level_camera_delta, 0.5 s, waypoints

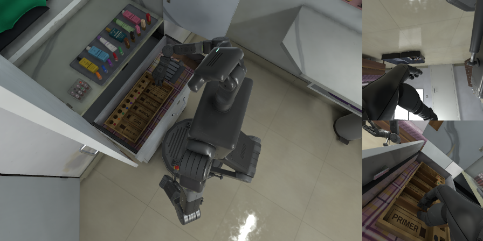R -49 1174 614, -2 99 -16, -52 -15 -84, 1, tips 14 39 124, 24 54 125, 6 55 125, -10 40 59, -21 40 54. L 209 1269 -77, 93 -34 -11, -22 -80 57, 96, tips 15 12 123, 21 -106 124, 4 -106 125, -13 -107 122, -28 -104 102. Base. Camera 1815, 7 95 29, 100 -7 0

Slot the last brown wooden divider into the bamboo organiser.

R492508477497500500499t501511496i499494498m500495498r499501498l500502497 L500500500
